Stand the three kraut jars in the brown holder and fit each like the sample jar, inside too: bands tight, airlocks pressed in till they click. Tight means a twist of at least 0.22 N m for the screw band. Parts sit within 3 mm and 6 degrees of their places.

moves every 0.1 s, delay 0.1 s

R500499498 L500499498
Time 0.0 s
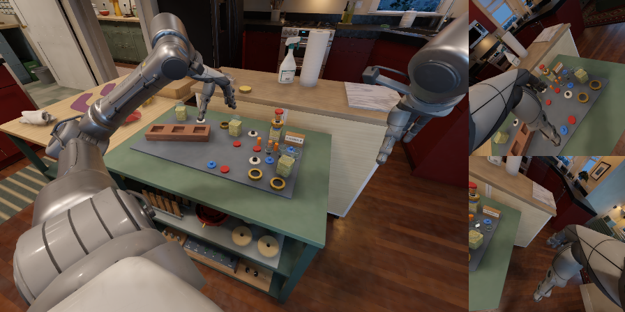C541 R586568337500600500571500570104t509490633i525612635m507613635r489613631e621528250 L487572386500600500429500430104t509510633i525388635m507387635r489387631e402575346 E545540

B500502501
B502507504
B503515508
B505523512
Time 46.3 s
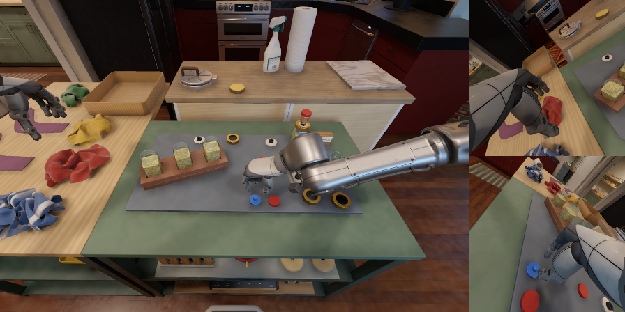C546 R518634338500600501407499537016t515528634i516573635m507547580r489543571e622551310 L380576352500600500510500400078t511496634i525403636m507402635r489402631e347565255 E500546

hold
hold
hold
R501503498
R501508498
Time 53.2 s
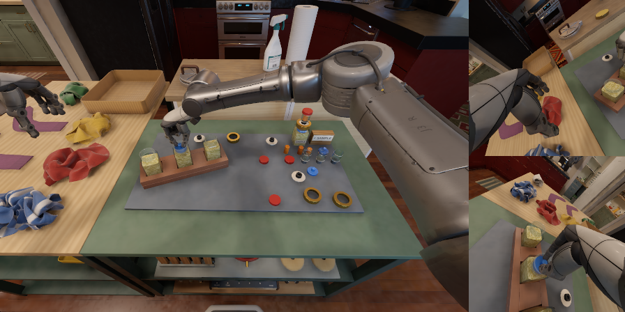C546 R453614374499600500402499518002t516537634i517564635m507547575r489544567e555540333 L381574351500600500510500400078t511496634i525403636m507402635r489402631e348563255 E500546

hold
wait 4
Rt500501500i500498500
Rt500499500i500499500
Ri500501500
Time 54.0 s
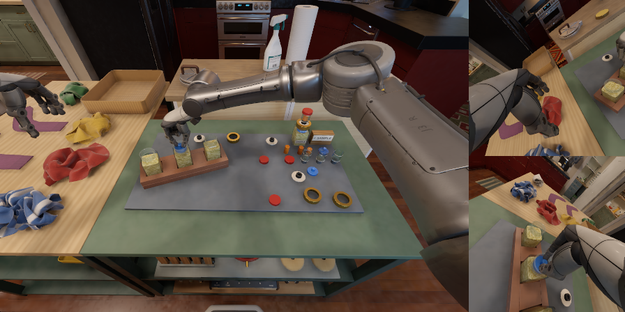C546 R453614374499600500402499518002t516537634i517564636m507547575r489544567e555540333 L381574351500600500510500400078t511496634i525403636m507402635r489402631e348563255 E500546

hold
Rt500498500i500502500
Rt500497500
Rt499495500i499504500
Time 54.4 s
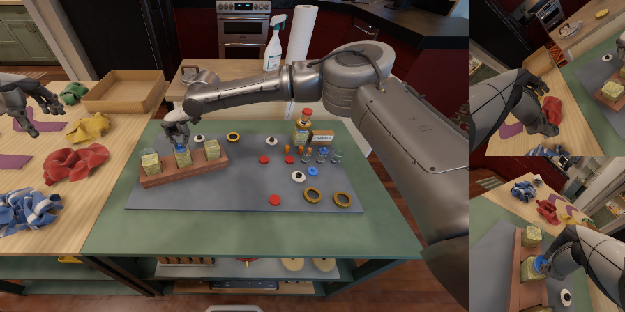C546 R453614374499600500402499518003t516537634i517565635m507547575r489544567e555540333 L381574351500600500510500400078t511496634i525403636m507402635r489402631e348563255 E500546

hold
Rt499494501i499505500
hold
R502495498t498490501i499509500m500500501r500500501
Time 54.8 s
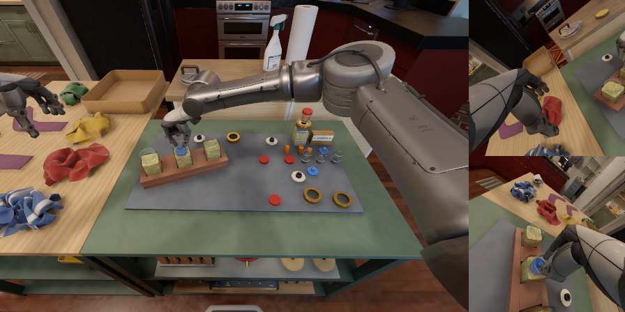C546 R453614374499600500402499518005t516536633i517566635m507547575r489544567e555540333 L381574351500600500510500400078t511496634i525403636m507402635r489402631e348563255 E500546

R502487498t498487501i499512501m500500502r500500502e498491499
R507476500t498487501i499511501m500500502r500499503
R516466501t499493501i500503501m499500502r500499503
R530467503t500502500i500497500m499500502
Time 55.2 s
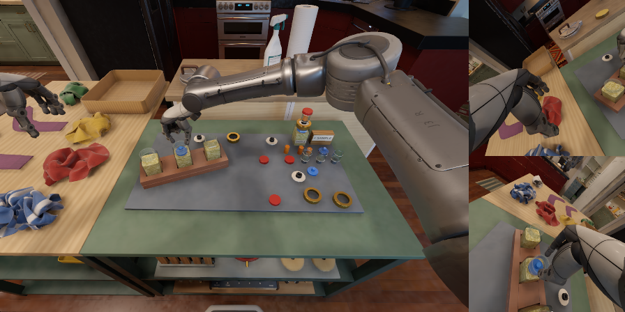C546 R455607374499600500402499518023t514523634i516578635m507547577r490543570e558533333 L381574351500600500510500400078t511496634i525403636m507402635r489402631e348563255 E500546

R545479506t501505500m500500502
R555491508m500500502e542497496
R558497508i500498500e542501495
R558499508e541503493
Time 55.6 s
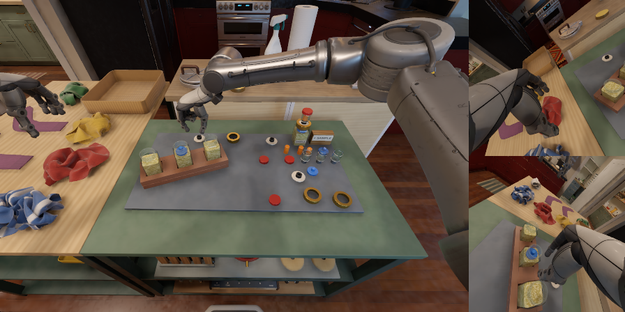C546 R473600377499600500402499518018t515527634i516575635m507547579r489543571e576530331 L381574352500600500510500400078t511496634i525403636m507402635r489402631e348563255 E500546

R558500508
R558500508
R558501508
R558502508e533505488
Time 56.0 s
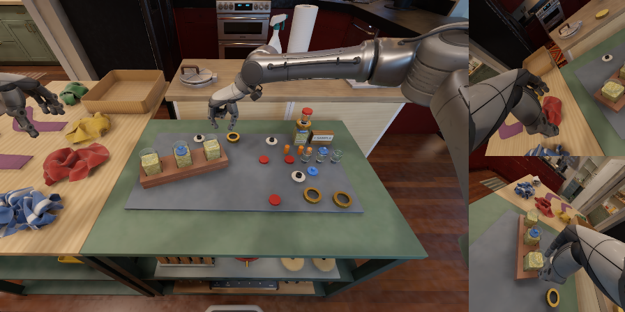C546 R497600381499600500402499518017t515527634i516574636m507547580r489543571e594533326 L380574351500600500510500400078t511496634i525403636m507402635r489402631e347563255 E500546

R558502508
R557502508
R558502508
R558503509e524508487
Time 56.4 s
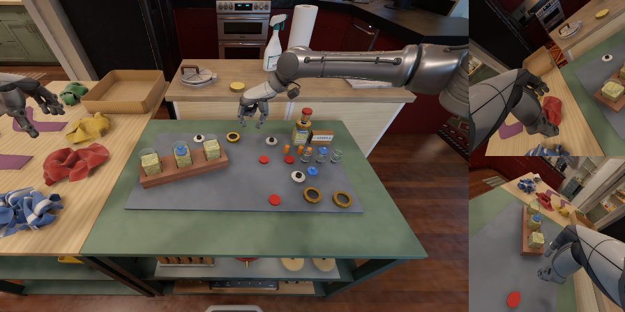C546 R520601384499600500402499518017t515527634i516574636m507547580r489543571e608536319 L380574351500600500510500400078t511496634i525403636m507402635r489402631e347563255 E500546

R558503509e521505487
R556502508
R556502508
R557502508
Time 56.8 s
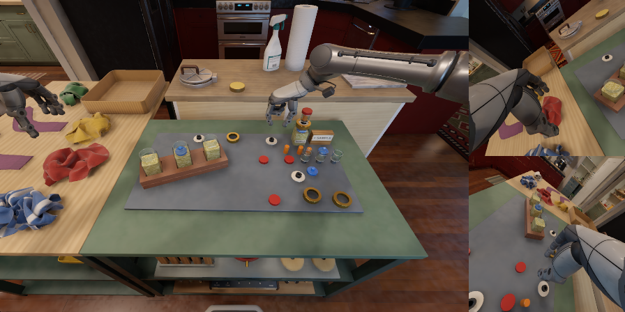C546 R544602388499600500402499518017t515527634i516574636m507547580r489543571e617538313 L380574352500600500510500400078t511496634i525403636m507402635r489402631e347563255 E500546

R558502508500500499500e511506493
R557503508e508504494
R556503508
R556505508
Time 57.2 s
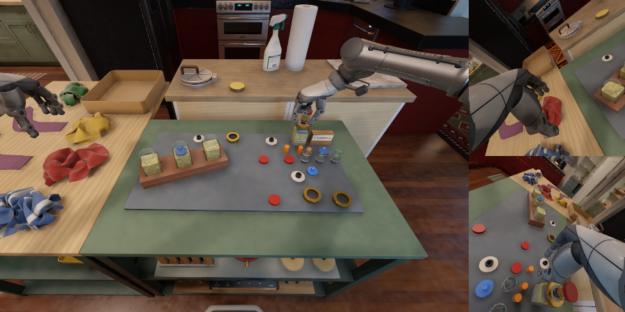C546 R568604392499600500402499518017t515527634i516574636m507547580r489543571e622541309 L380574352500600500510500400078t511496634i525403636m507402635r489402631e347564255 E500546

R555509508
R549520506
R538534505e492520508
R525544504e489523510
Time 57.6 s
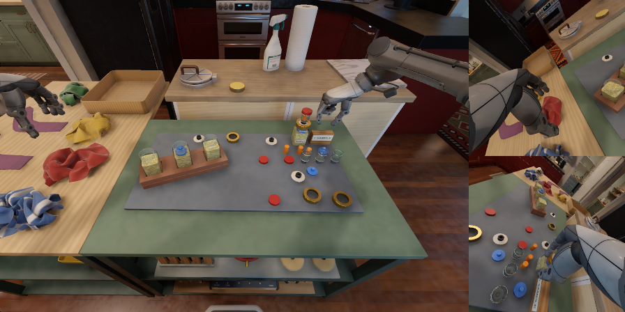C546 R589610396499600500402499518017t515527634i516574636m507547580r489543571e622548309 L380574352499600500510500400078t511496634i525403636m507402635r489402631e347564255 E500546

R514548502e488528510
R506543499e490527508
R502532499e490518507
R500518499
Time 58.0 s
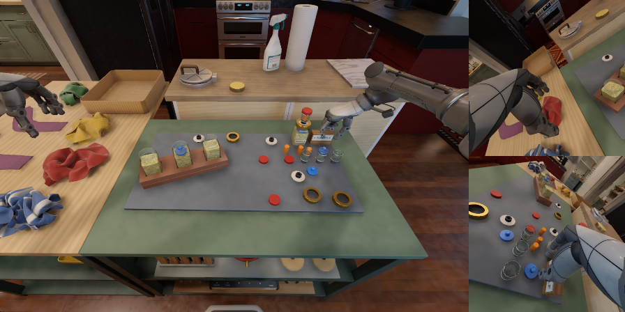C546 R595628396499600500402499518017t515527634i516574636m507547580r489543571e619557312 L380574351499600500510500400078t511496634i525403636m507402635r489402631e347563254 E500546

hold
hold
hold
hold
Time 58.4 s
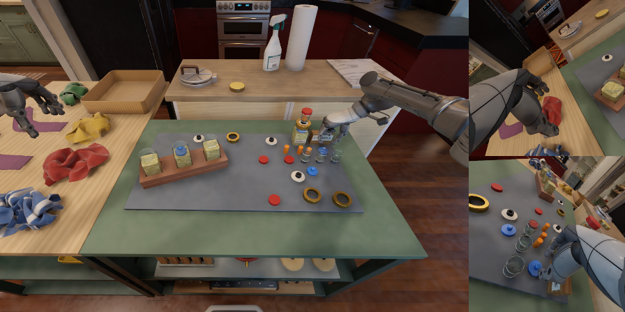C546 R595632396500600500402500518017t515527634i516574636m507547580r489543571e619558312 L380574351499600500510500400078t511496634i525403636m507402635r489402631e347563255 E500546

hold
hold
R499499499
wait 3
R500503499
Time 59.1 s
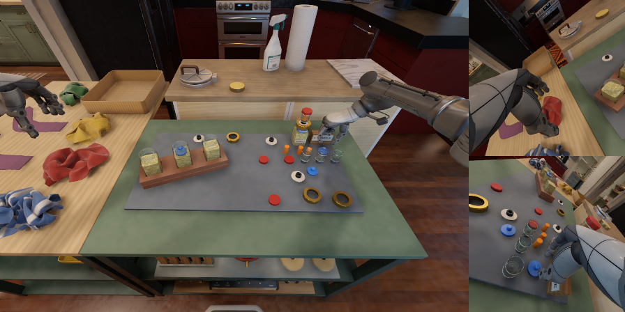C546 R594632397500600500402500518017t515527634i516574636m507547580r489543571e619558312 L380574351499600500510500400078t511496634i525403636m507402635r489402631e347563255 E500546

R500508498
R500513498500499500500
R500515499t500502500i500498500
R500514499t501505500i500494500
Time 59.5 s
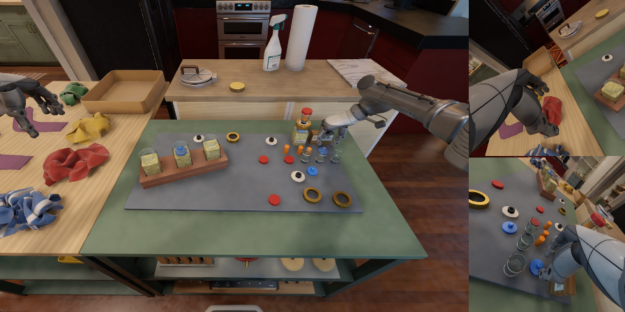C546 R594637397500600500401500517017t515528634i516574636m507547580r489543571e617561313 L380574352499600500510500400078t511496634i525403636m507402635r489402631e347563255 E500546

R501511498t501507500i500493500
R500506498i500494500
Rt501505500i501494500
R500500499t500501500i500498500
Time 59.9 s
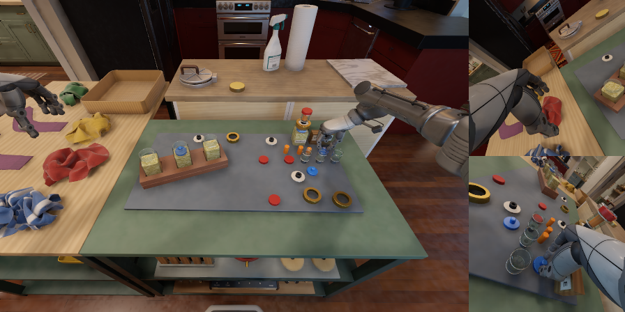C546 R594640396500600500401500517007t516534634i516567636m507547580r489543571e616563313 L380574351499600500510500400078t511496634i525403636m507402635r489402631e347563255 E500546

Rt501505498i501494498m500500499r500501499
Rt501507498i501493498m500500496r500500497
Rt501507498r500500497
Rt500506499m500500497r500500497
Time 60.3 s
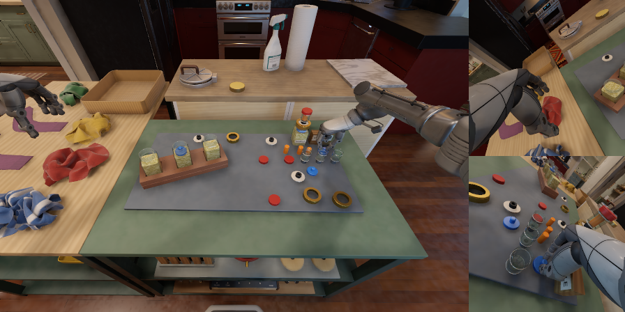C546 R594640397500600500401500517002t516537634i517563635m507547577r489543568e616563313 L380574351499600500510500400078t511496634i525403636m507402635r489402631e347563255 E500546

Rt500506499m500500497r500500497
R500498498t500506499m500500497r500500497
R500493498t500506498m500500497r500501497
R500486499t500506498m500500497
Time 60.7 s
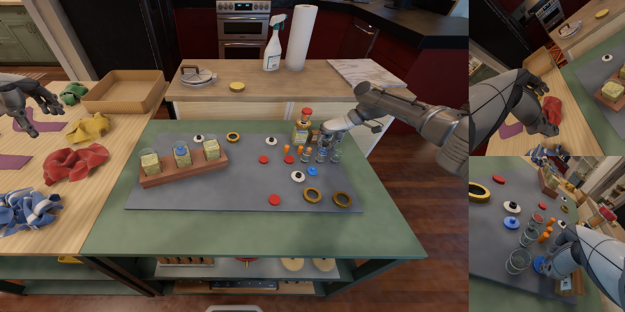C546 R594640396500600500401500517002t516537634i517563635m507547574r490543565e616563313 L380574351499600500510500400078t511496634i525403636m507402635r489402631e347563255 E500546

R500478499
R500472499r500501499
R501475498e501486502
R500482498
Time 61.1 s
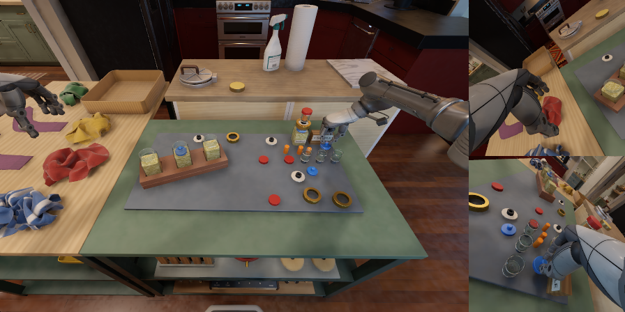C546 R594630397500600500401500517002t516537634i517563635m507547571r489545563e619557312 L380574351499600500510500400078t511496634i525403636m507402635r489402631e347563255 E500546

R500490499
hold
hold
R495492498
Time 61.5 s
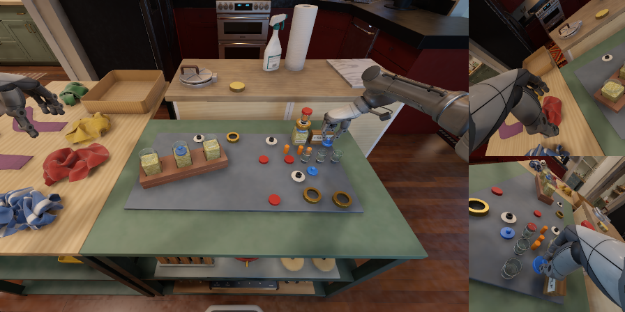C546 R594628397500600500401500517002t516537634i517563635m507547571r489545563e619555312 L380574352499600500510500400078t511496634i525403636m507402635r489402631e347563255 E500546

R490483497
R481472496
R473465495
R462465494e500480500
